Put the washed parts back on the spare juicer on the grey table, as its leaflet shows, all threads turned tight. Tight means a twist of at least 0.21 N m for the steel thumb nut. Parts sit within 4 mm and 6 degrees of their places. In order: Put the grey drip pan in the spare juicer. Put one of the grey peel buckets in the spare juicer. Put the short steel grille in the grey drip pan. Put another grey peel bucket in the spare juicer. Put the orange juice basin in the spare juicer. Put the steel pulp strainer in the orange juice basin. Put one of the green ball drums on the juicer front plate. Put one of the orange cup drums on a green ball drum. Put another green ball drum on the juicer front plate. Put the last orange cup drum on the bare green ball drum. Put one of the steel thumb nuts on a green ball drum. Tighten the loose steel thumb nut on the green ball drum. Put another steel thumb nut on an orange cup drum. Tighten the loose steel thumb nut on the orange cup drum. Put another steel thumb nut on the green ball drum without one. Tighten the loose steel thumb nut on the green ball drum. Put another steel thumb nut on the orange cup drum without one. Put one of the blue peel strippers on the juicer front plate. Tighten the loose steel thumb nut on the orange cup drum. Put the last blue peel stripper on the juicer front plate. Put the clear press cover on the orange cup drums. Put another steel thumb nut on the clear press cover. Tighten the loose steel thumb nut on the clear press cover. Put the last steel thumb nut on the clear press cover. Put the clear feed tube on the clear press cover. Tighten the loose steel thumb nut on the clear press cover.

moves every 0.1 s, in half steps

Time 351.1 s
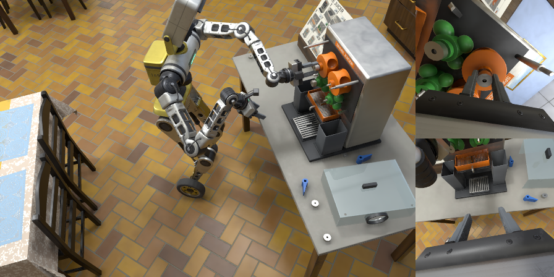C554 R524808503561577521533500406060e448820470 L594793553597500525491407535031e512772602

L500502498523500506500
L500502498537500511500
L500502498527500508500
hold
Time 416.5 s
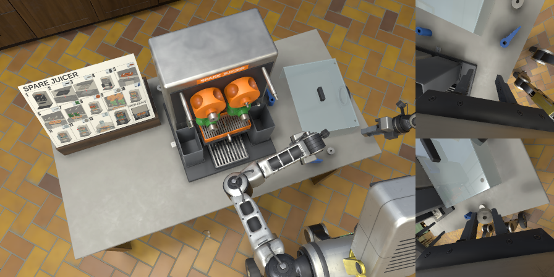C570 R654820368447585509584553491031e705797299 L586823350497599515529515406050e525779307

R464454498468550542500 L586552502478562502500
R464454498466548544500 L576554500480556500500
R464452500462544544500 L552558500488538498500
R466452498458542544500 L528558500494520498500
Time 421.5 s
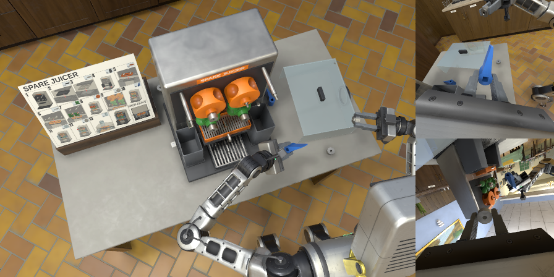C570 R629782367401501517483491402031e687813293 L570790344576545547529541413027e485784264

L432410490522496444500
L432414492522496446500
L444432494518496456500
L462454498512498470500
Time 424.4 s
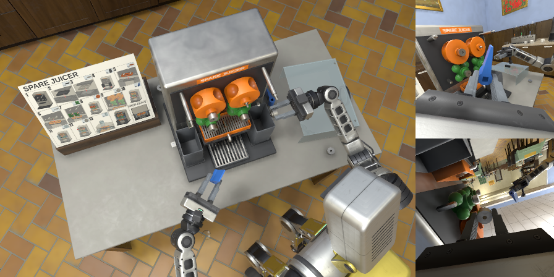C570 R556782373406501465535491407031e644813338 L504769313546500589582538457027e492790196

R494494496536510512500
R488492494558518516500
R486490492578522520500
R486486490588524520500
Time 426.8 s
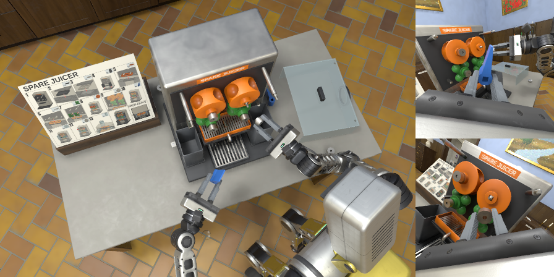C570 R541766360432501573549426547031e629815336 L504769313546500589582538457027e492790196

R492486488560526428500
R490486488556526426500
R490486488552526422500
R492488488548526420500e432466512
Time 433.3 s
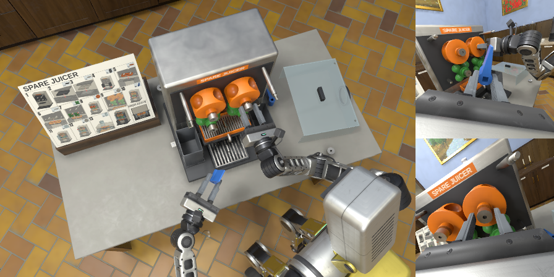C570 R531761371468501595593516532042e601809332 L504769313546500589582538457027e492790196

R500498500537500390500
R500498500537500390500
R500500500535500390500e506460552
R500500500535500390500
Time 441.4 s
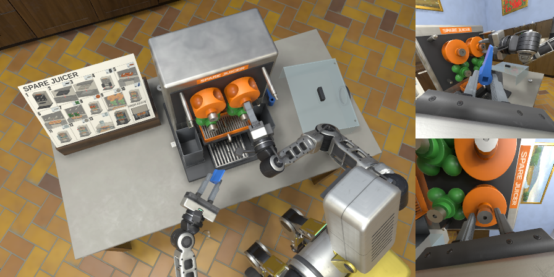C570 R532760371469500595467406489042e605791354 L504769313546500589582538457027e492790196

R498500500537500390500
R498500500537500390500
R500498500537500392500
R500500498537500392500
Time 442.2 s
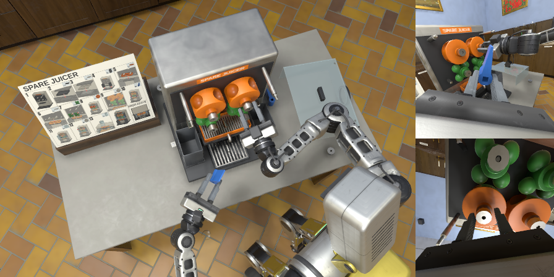C570 R531761371468499595420553473042e605767364 L504769313546500589582538457027e492790196

R500500500535500394500e498420512
R500500500530500410500
R500502500522500430460e494446502
R500502500512500460460
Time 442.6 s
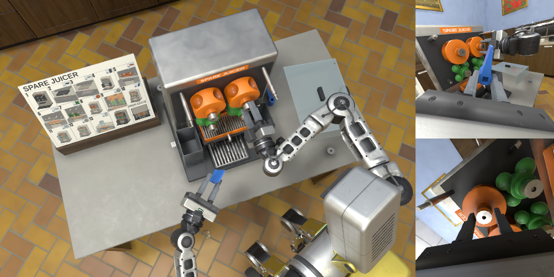C570 R531761371467499594473596491034e604753366 L504769313546500589582538457027e492790196

R500500500504500488466
hold
R498502498496500506500
R498502498486500538500
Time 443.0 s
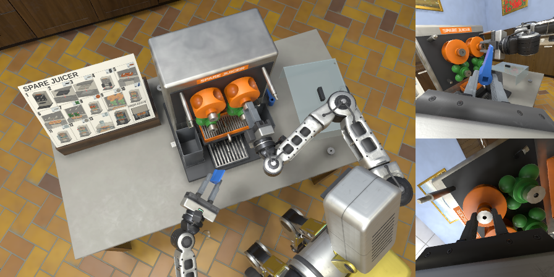C570 R531760372467499594478597493031e604751365 L504769313546500589582538457027e492790196

R498502498474500572500
R498500500466498594500
R498500500463498606500
R498502500463500610500
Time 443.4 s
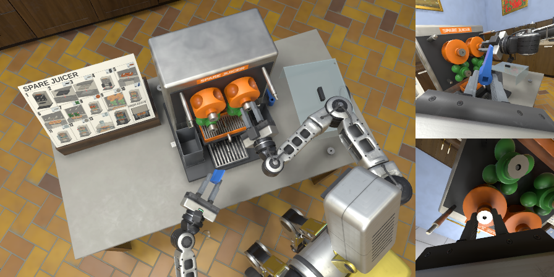C570 R531760372468499595424560475031e605763365 L504769313546500589582538457027e492790196

R498502500463500610500
R498502500463498610500
R498502500463498610500
R498502500463500612500
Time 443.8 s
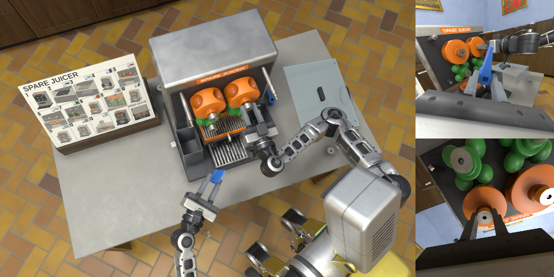C570 R532760372469499595408478469031e605777361 L504769313546500589582538457027e492790196

R498502500463500612500e496558472
R498502500463498610500
R498502500463498610500
R498502500463500610500
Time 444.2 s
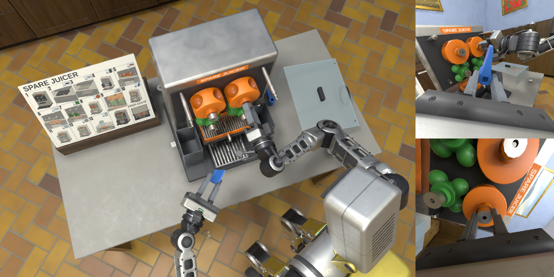C570 R532760372469500595457411486031e605789355 L504769313546500589582538457027e492790196

R498502500463500610500
R498500500463500610500e494546458
R498500500463500610500
R498500500465500610500
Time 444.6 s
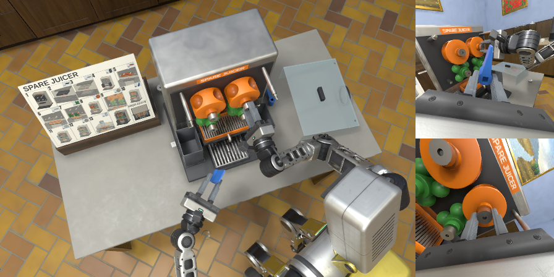C570 R532761372469501595537408513031e603800345 L504769313546500589582538457027e492790196

R498500500465500610500e492542450
R498500500463500612500
R498500500463500612500
R498500500465500610500e492530446
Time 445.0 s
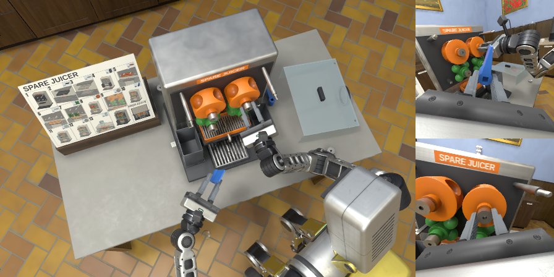C570 R531761372468502595591472531031e601808333 L504769313546500589582538457027e492790196

R500500500465500610500
R500500500463500610500
R500500500463500610500e488518444
R500500500463500610500
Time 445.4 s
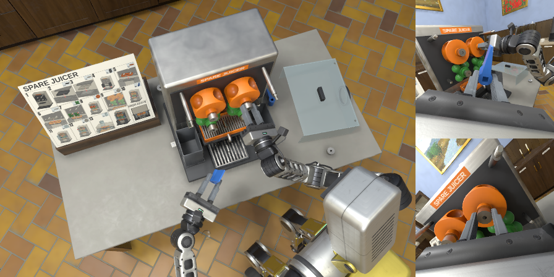C570 R531761372467501594579556527031e598813321 L504769313546500589582538457027e492790196

R500500500465500606500
R500502500470500590500e496506472
R500502500476500570500e502500500
R500502500486500538500
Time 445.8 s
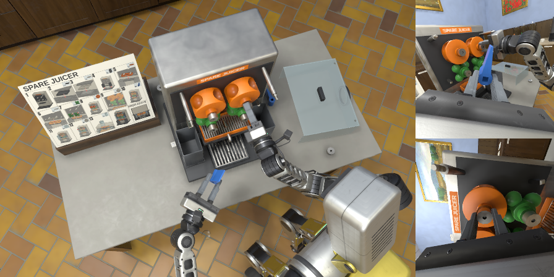C570 R531760372467500594524597508031e597814314 L504769313546500589582538457027e492790196

R500502500496500512500
hold
hold
R500502500500500500511
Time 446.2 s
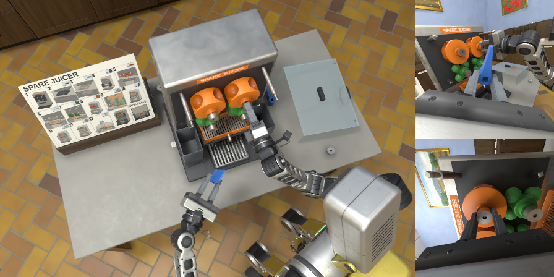C570 R531760372467500594518598506031e597814314 L504769313546500589582538457027e492790196

hold
hold
hold
R500500500502500492500
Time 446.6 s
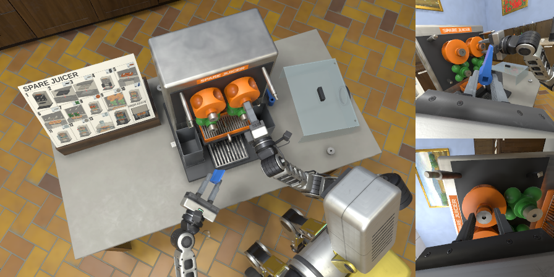C570 R531761372467500594519598506042e597815314 L504769313546500589582538457027e492790196

R500500500512500462500
R500500500524500430500e510492542
R502500502532500408500
R502500502535500396500
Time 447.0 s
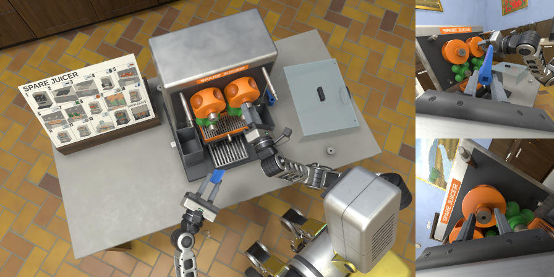C570 R531761372467501594568570523042e599813321 L504769313546500589582538457027e492790196

R500498500537500392500e510480558
R500498500537500390500
R500500500535500390500e510472558
R500500500535500392500
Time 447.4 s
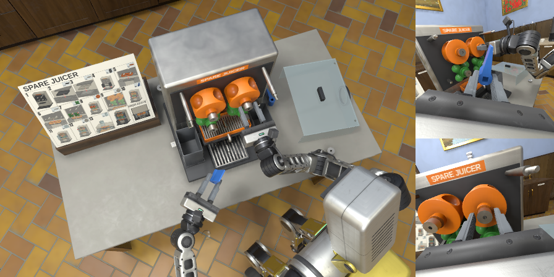C570 R531761372468501595594489532042e601808334 L504769313546500589582538457027e492790196

R500500500535500392500
R500500500535500392500e508460554
R500498500537500390500
R500498502537500390500
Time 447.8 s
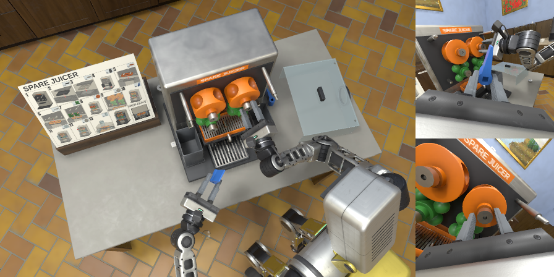C570 R531761372469501595552416518042e603800345 L504769313546500589582538457027e492790196

R500500500535500392500
R500500500535500392500e506448544
R500500500535500392500
R500498500537500392500
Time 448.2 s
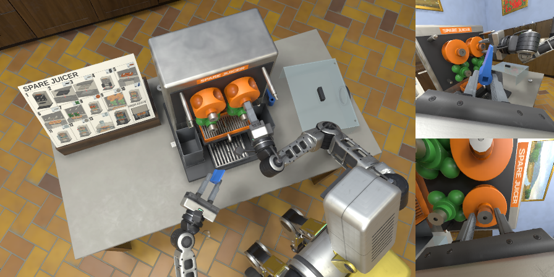C570 R531761372469500595472404491042e605789355 L504769313546500589582538457027e492790196

R498498500537500392500
R498500500535500392500
R500500500535500392500e502436528
R500500500535500392500
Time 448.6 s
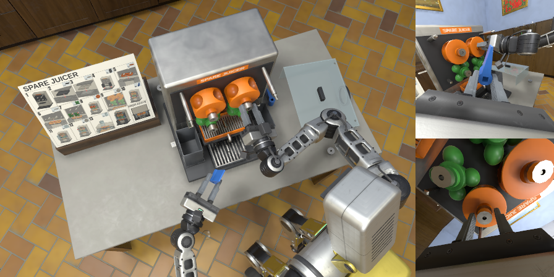C570 R531760372468499595413461470042e605776361 L504769313546500589582538457027e492790196

R500500500537500392500
R498500500537500390500
R498500500535500390500
R500500500535500392500
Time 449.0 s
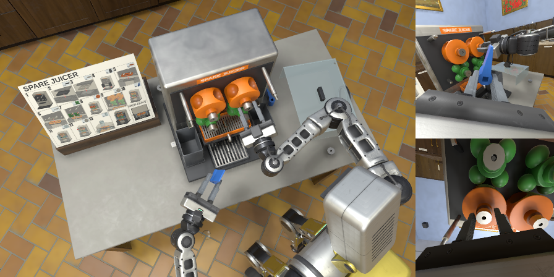C570 R531761372468499595416547472042e605763365 L504769313546500589582538457027e492790196

R500500498535500392500
R500500500535500396500
R498500500530500410500
R498500500522500430460e492444494
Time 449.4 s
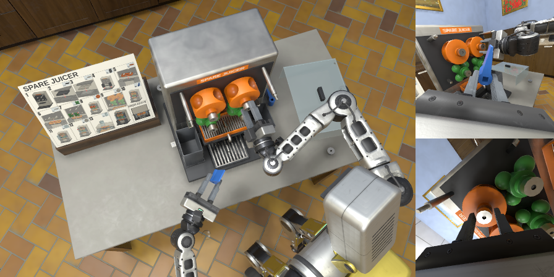C570 R531761372467500594471595490042e604749365 L504769313546500589582538457027e492790196

R500500500512500462460
R500500498504500488467
hold
R500502498496500506500
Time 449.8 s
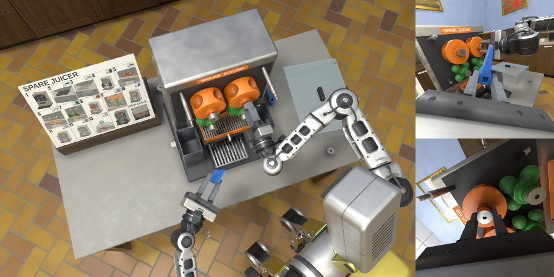C570 R531760372467500595481598494031e603745365 L504769313546500589582538457027e492790196

R500502498486500538500
R500502498474500572500
R500502498468500594500
R500502498465500606500
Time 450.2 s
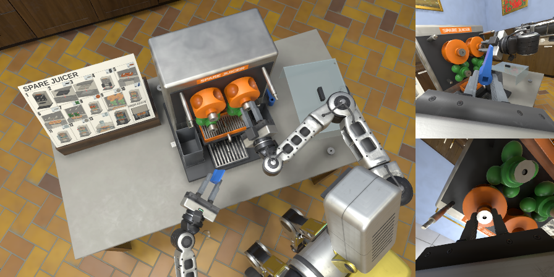C570 R531760372468499595433570477031e604753365 L504769313546500589582538457027e492790196

R500502498463500610500
R500502498463500610500
R500502498463500610500
R498502498463500610500
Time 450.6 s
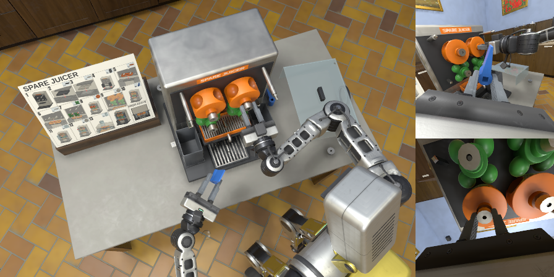C570 R531760372468499595406491468031e605767364 L504769313546500589582538457027e492790196

R498502498463500610500
R498502498463500612500e498558480
R498502498463500612500
R498502498463500610500
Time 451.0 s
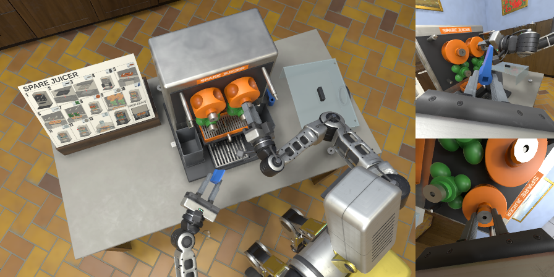C570 R532760372469500595446417482031e605780360 L504769313546500589582538457027e492790196

R498502498463500610500
R498502498463500610500
R498502498463500610500e494552462
R498500498463500612500
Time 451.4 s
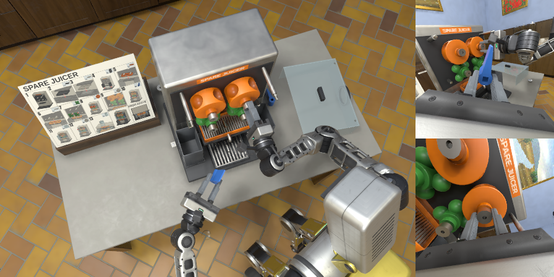C570 R532761372469501595525404509031e604792352 L504769313546500589582538457027e492790196

R498500498463500612500
R498500498463500610500
R498500498463500610500e492540452
R498500498463500612500
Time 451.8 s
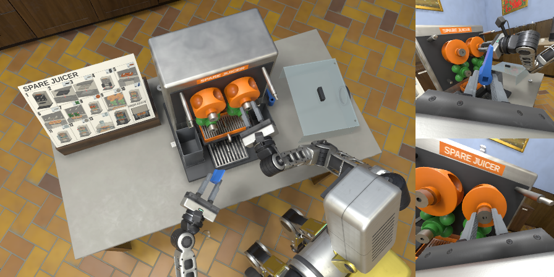C570 R531761372468502595586459530031e603803342 L504769313546500589582538457027e492790196

R498500498463500612500
R498500500463500610500e488532446
R500500500465500610500
R500500500463500610500
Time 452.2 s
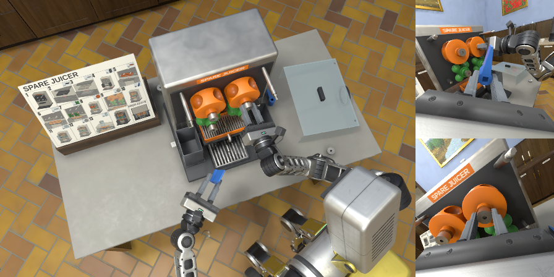C570 R531761372467501594585544529031e600810330 L504769313546500589582538457027e492790196

R500500500463500610500e488522444
R500500500465500606500
R500500500468500590500
R502500500476500570500e494508464
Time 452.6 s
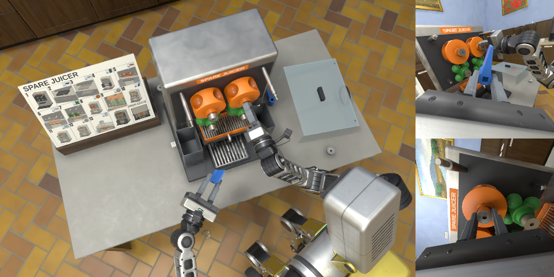C570 R531760372467500594531594511031e597814318 L504769313546500589582538457027e492790196

R502502500486500538500
R502502500496502512500
hold
R502502500500500500500
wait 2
